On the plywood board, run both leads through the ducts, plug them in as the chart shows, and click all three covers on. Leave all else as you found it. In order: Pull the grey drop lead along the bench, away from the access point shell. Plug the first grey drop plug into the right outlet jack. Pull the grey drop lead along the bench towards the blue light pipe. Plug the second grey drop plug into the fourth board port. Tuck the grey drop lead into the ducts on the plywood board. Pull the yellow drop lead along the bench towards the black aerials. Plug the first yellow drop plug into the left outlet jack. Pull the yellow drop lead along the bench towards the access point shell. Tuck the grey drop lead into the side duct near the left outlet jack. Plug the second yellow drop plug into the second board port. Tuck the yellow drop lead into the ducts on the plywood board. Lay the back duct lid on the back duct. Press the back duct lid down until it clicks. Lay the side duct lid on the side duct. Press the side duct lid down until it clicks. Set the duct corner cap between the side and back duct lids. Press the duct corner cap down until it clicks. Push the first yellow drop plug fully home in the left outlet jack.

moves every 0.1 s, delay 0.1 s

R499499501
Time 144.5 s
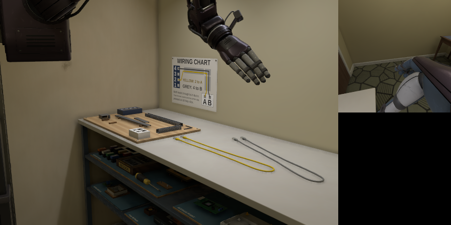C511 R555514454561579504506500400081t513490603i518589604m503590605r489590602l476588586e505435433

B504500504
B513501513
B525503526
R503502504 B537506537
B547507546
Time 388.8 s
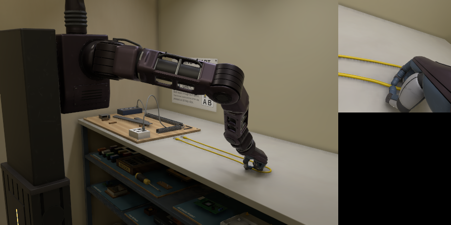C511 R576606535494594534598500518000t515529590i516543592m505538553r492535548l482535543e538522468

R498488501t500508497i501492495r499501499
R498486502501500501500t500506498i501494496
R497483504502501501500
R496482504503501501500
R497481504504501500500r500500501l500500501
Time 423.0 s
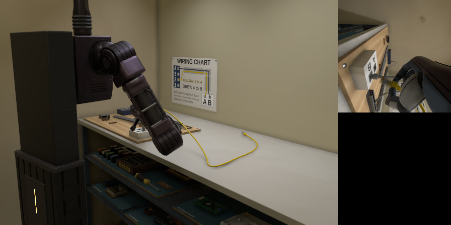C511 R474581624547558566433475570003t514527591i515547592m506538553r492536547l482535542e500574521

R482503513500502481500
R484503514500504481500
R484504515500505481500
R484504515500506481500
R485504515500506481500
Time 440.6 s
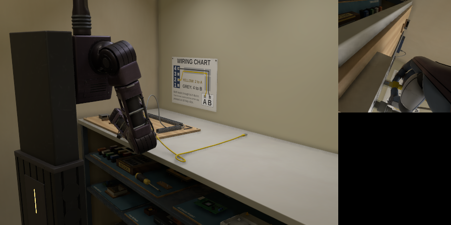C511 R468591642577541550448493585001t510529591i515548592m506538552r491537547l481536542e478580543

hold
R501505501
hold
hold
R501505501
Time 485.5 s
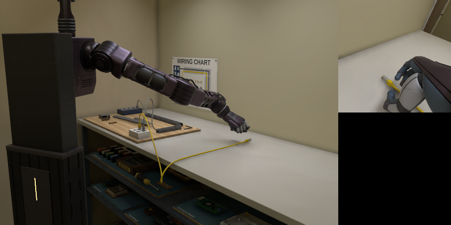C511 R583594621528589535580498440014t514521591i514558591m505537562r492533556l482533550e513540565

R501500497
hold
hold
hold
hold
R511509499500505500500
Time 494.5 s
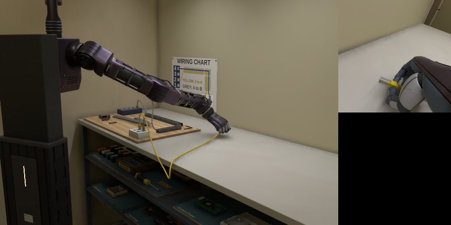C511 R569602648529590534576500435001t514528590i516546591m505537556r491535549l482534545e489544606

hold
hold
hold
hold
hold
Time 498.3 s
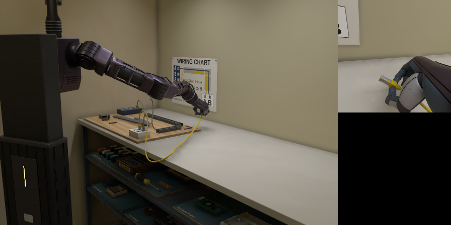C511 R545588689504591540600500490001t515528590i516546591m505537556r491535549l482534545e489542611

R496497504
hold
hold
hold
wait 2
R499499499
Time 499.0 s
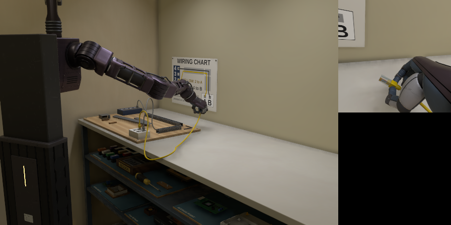C511 R544587690504591540600500490001t515528590i516546591m505537556r491535549l482534545e488542613

hold
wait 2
R505508495500502500500
R512516489500503500500
R515519487500504500500
R515518488500504499500
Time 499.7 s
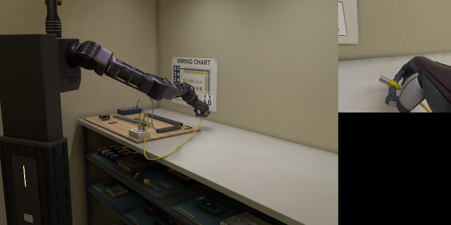C511 R547592687505591540599500487001t515528590i516546591m505537556r491535549l482534545e488543614

R512517490500503499500
R509517492500503500500
R506515493
R503514495
R501513496500501499500
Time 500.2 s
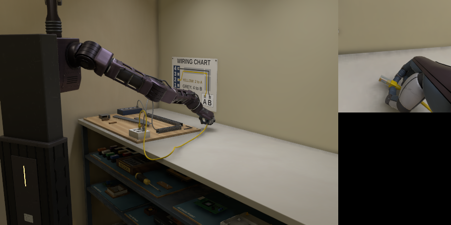C511 R553600683507591540598501482001t515528590i516546591m505537556r491535549l482534545e486545617

R500512497
R499507498
hold
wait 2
R499499500
Rt500502499i500498499
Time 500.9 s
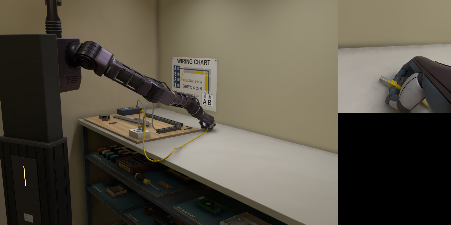C511 R553606682508591540598500482001t515528590i516546591m505537556r491535549l482534545e484547619

Rt500501500i500499500
Rt500499500i500501500
Rt500497500i500503500
Rt500494500i499505499
Rt499491500i498512500m500500502r500500502l500500501
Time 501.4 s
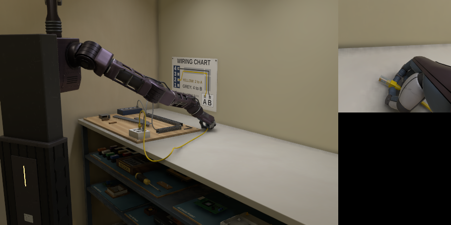C511 R554606682508591540598500482003t515526591i516547592m505538556r491535549l482534545e484547619

Rt499494500i499509500m500499504r500500503
Rt499499500m500500505
Rm500499504l500500501
Rm500500503r500500502l500500501
Rl500500501
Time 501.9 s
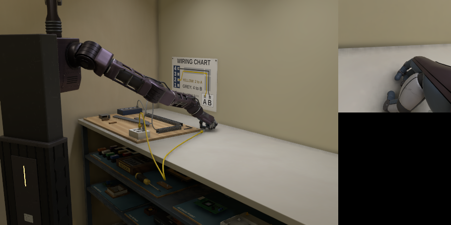C511 R554606682508591540598500482014t514520591i514558591m505537561r492535552l482534546e484547619

Rl500500501
Rl500500501
Rr500499501l500500501
Rl500500501
Rl500500501
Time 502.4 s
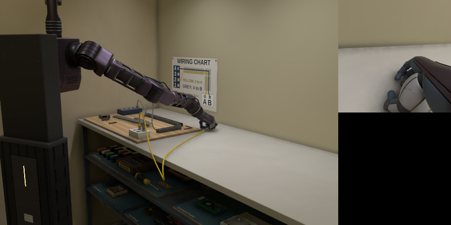C511 R554606682508591540598500482014t514521590i514558591m505537562r492535554l481534548e484547619

Rr500499501
Rl501500501
hold
R498496497500501500500
R494486490500505500500l500499501
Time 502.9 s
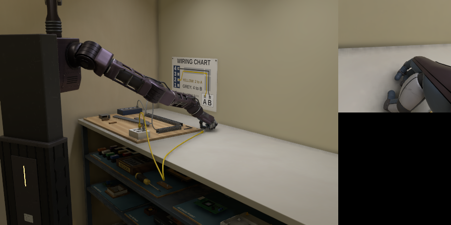C511 R554606682508591540598500482014t514521590i514558591m505537562r492534555l482534549e484547619

R489476481500509500500
R483477473500511500500e511493460
R479484470501512500500
R476491468501512500500
R475494469501512500500
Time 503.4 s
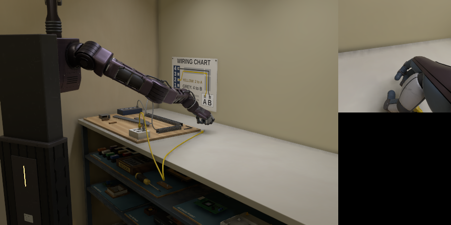C511 R548597672514591539594500467014t514521590i514558591m505537562r492534555l482533550e488545603

R475495469500512500500
R477496471500512500500
R485498482
hold
R499500500
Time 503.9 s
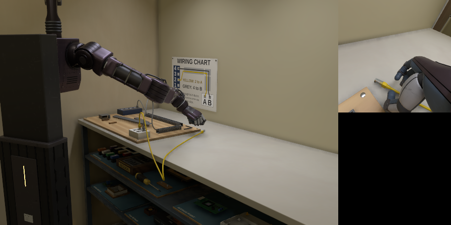C511 R537595657522590537586500449014t514521590i514558591m505537562r492534555l482533550e489542589

hold
hold
R501502500
R511513504499498500500
R520525509499496501500
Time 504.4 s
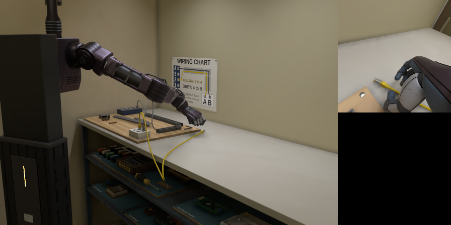C511 R537595657521591536586500449014t514521590i514558591m505537562r492534555l482533550e489542589

R516526508499496501500
R507520504
R501511501e499502505
hold
hold
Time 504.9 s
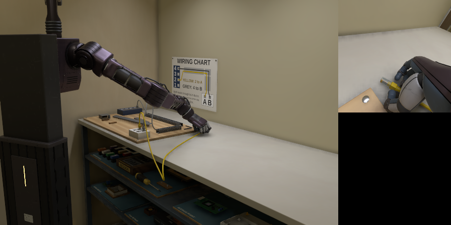C511 R544605660519591536588500453012t514522590i514558591m505537562r492534555l482533550e487547595

hold
Rt501498501
R499501501t501497501
R499502501
R498503501t501497500
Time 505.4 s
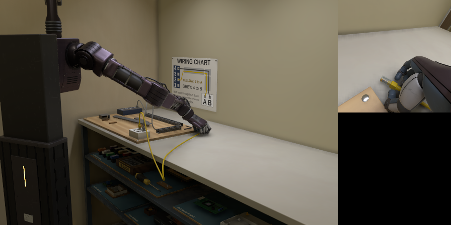C511 R544606660519591536588500453013t514522590i514558591m505537562r492534555l482533550e487547596

R498503502
R499499501t501497501
Rt501496501
hold
hold
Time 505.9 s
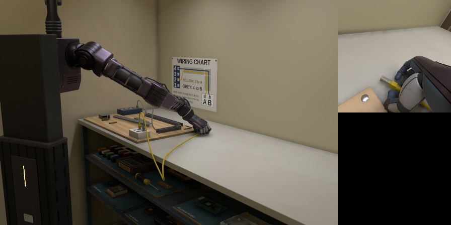C511 R544606660519591536588500453013t514522590i514558591m505537562r492534555l482533550e487547595

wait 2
R498500502t501501501i500495500
Rt501502500
R498501502t501503500
Rt501503500i501495500
hold
Rt500502501i500496501
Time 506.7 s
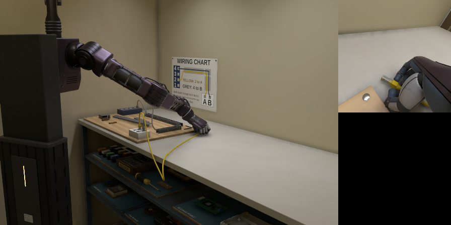C511 R543606660519591536588500453007t514525590i515553591m505537562r492534555l482533550e487547596

Rt500502500i500495500
Rt500503500
Rt500499499i500499499
Rt500502499i501497498m500500499r500500499l501500499
Rt500503498i501497498m500500497r500500497l501500498
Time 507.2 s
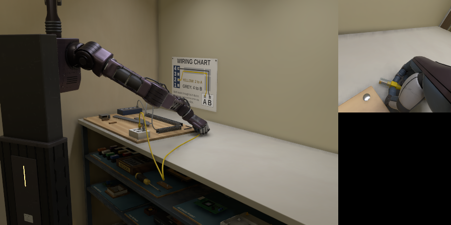C511 R544606660519591536588500453003t515527590i515547592m505537562r492534555l482533550e487547596

hold
Rt500503499i500497499m500500497l501500498
Rt500502500i500498500m500500497r500500498l500500498
Rt500501500i500499500r500500498
R499499500501500499500t500502500i500498500m500500498
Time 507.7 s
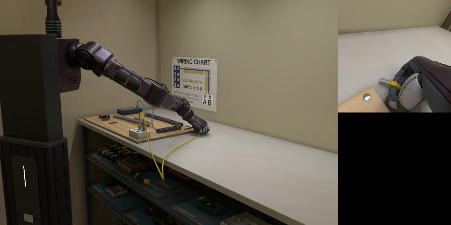C511 R544607660519591536588500453001t515528589i516546591m506537558r492533552l483533547e487547596

R498495501505500497500i500499500r500501499l500501499
R497491501510499495500i500498500
R498491501513498493500
R498493501515498492500t500503499i501497499m500500501
R499494501516498492500
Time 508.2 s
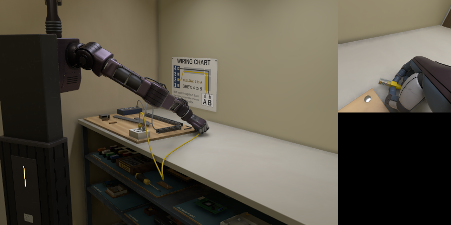C511 R543604661523586545589500454002t515528590i515547592m506537556r492534551l482534546e487547591

R499495501516498492500
R499496501516498492500
R499497501515498493500
R499498500509498495500
R499499500503499498500
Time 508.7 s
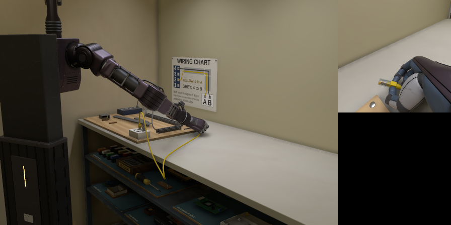C511 R544601662533564570590500457001t515528590i516546592m506537557r492534551l482534546e484549584

hold
hold
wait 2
Rt500505498i500494497
Rt500507497i501493496m500500498r500501498l500500499
Ri501493496l500501498
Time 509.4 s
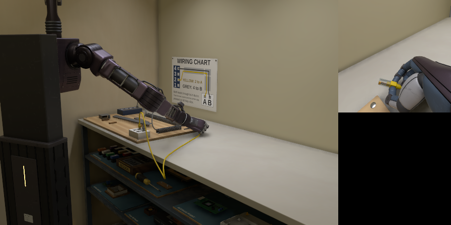C511 R544601662533562572591500458001t515528590i516546592m506537557r492534551l482534546e484550583

Rm500500498
Rt500508497m500500498r500501498
Rm500500498l500500499
hold
hold
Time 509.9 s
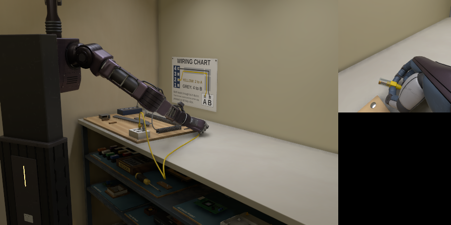C511 R544601662533562572591500458001t515528590i516546592m506537554r492536548l482535544e484550583

R498496502496494501500
R497493504491489503500
R496491504488486504500t501508496i502491495m500501499
R496492504488486504500
R495492505490485504500
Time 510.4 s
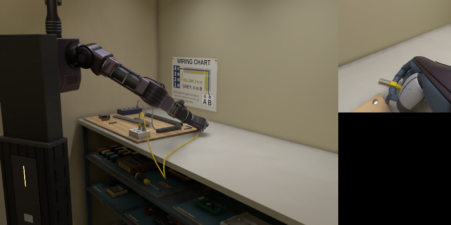C511 R542599663522570568595499470001t515528590i516546592m506537553r492536547l482535543e487544582

R495492505491484504500t500508497i501492496
R495493505492484505500t500508496i501492495
R496494505493483505500
R495494505495483505500t500508496i499493495
R495495504497482505500t501509496i498493496
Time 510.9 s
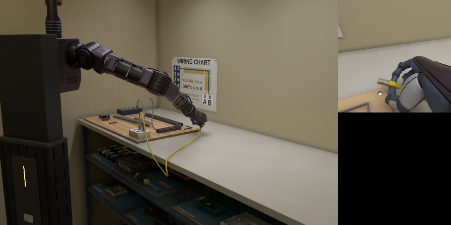C511 R540596665500580560600504495001t515528591i519545592m506538553r492536547l482535543e492534583

R494496505498482505500t501508496i498493496
R495496505499482503500t501509496
R494497505500482502500t501508497
R494498505500481501500
R494498506501481499500t501508496
